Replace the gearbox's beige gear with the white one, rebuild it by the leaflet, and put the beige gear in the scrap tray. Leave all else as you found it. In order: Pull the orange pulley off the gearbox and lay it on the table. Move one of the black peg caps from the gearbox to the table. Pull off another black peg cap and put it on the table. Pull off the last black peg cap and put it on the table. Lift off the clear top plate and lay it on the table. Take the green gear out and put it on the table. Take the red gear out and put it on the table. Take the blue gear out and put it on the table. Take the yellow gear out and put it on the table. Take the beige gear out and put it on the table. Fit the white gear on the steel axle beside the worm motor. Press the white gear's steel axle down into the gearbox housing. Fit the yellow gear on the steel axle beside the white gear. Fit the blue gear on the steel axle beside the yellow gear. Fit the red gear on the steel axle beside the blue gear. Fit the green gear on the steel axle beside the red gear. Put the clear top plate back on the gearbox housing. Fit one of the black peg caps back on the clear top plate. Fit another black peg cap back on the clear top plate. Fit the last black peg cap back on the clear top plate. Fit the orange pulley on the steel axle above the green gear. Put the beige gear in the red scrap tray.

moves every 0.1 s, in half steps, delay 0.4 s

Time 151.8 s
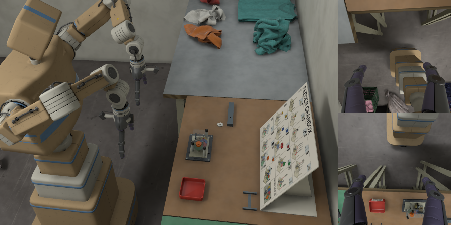C542 R441763505500600500517500599126t500426646i500574647e406679466 L451763578500600500484500401126t500575646i500426647e431678627

R498498501 L498498501
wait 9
R497492499 L497492499
R497480499e511504494 L496480499e506496500
R496464501e516500493 L496464501e511486501
R496452501e517490494 L498450501e511476501
R498444501e510480499 L498442501e506470498
R497448499e507476502 L497448499e503468497
R497454499e505470503 L498454501e505470496
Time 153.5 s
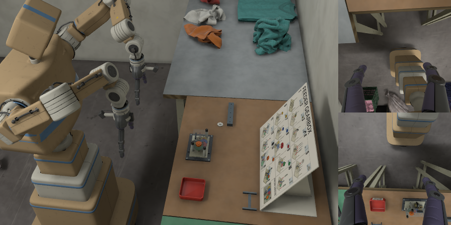C542 R441761505500600500517500599126t500426646i500574647e406679465 L451760578500600500484500401126t500575646i500426647e431677627

R496456501e503464503 L498456501e505468496
R498454501e501458504 L498454501e506468498
R498452501e499456504 L496452499e505468496
R498452501e499456504 L498454501e505470496
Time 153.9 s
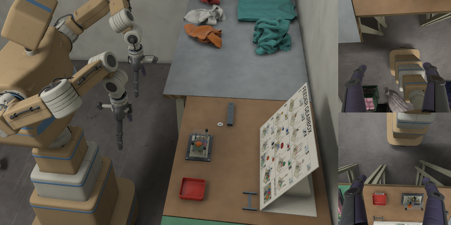C542 R441750505500600500517500599126t500426646i500574647e408675464 L451750578500600500484500401126t500575646i500426647e432671627

R496460501e501462504 L498460501e508474498
R496472499e504470501 L498472501e510480497
hold
R497496499
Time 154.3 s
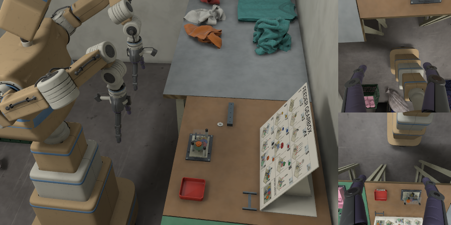C542 R441742505500600500517500599126t500426646i500574647e408666465 L451742578500600500484500401126t500575646i500426647e433664627

hold
hold
hold
R491510497500490500500t500507500i500493500e499500496 L490506482499494503500t500495500i500505500e501500485
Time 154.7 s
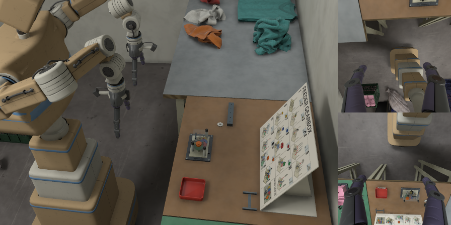C542 R441737505500600500517500599126t500426646i500574647e408660464 L451736578500600500484500401126t500575646i500426647e434659627

R487528492500478500500t500512500i500488500e497498490 L484518459496484506500e501500470
R480544485500462500500t500511500i500489500e496502482 L477532430491468511500t500495500i500505500e503502457
R477554482502450499500t500509499i500490499e499514477 L470542409485454518500t500496500i500504500e508516453
R475558483502442499500t500506500i500489500 L467548399482444523500i500504500
R476554485500440500500t500505500i500489500 L468548403478438524500t500497500i500504500
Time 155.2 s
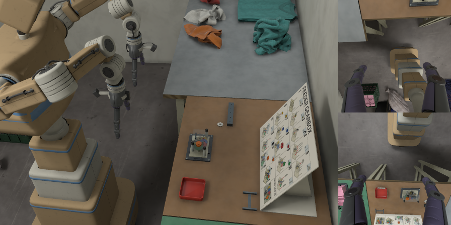C542 R441738505500600500514500599126t500428646i500572647e408660464 L451737577499600500485499401126t500573646i500428647e434660627

R477550487500440500500t500506500i500488500 L468546407477432526500t500497500i500504500
R479548488500438500500t500507500i500489497 L469546411477430526500t500497500i500504500
R479546488500438500500t500508500i500489492 L469544413477432526500t500497500i500504500
R479546486499438498500t500508500i500487485 L469544411477432526500t500497500i500504500
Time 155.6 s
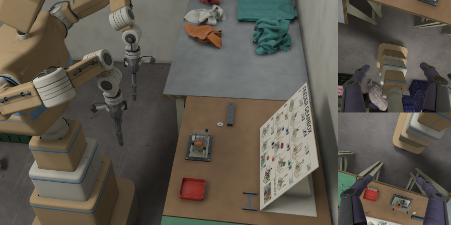C542 R438747502500600500487500599101t500441646i500558647e408662460 L446744562491599492510493401117t500567646i500434647e436663617

R479546486502438499500t500508497i500489487 L467544412477432526500t500497500i500504500
R478548484500438500500t500508494i500490492e504520492 L466548408477430526500t500497500i500504500
R479550486500440500500t500508490i500490497 L466548404478434524500t500503500i500504500
R477552487500442500500t500512487i500494499 L466548404480438523500i500504500
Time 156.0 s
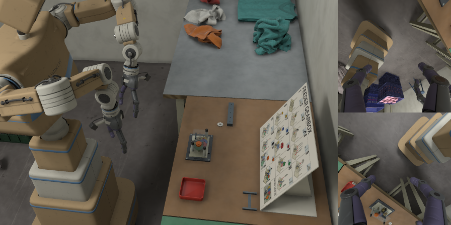C542 R433759499500600500441500581075t500450646i500541643e408667457 L439755540481593469560486421107t500563646i500439647e441679615

R479552486500450500500t500510490i500496500 L470542415483450518500i500504500
R479548486501456497500t500508495i500498500 L473536429487462513500i500504500
R484534490501470497500t500505498 L483524453492476507500i500504500
R490520495500482500500t500505500 L489514472495486504500i500504500
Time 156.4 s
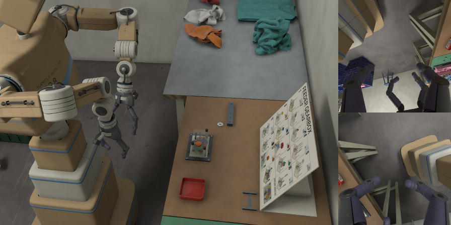C542 R430768496500600500415500553052t500460642i500529631e409671454 L434764524484585450589490455099t500559646i500443647e441697611

R496508499t500498502 L494506489i500504500
Rt500503500 Li500504500
Li500505500
Li500505500
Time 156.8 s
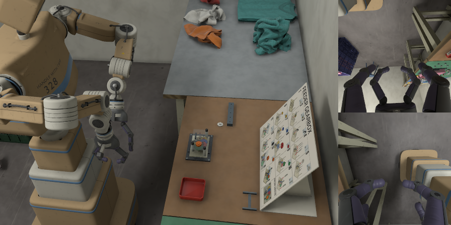C542 R426779493500600501402500522034t500472630i500523631e410678452 L428772507491578438599499485099t500563646i500448647e438709603

Li500505500
Li500505500
R497496503 L497496503i500505500
R497494505 L497494503i500505500
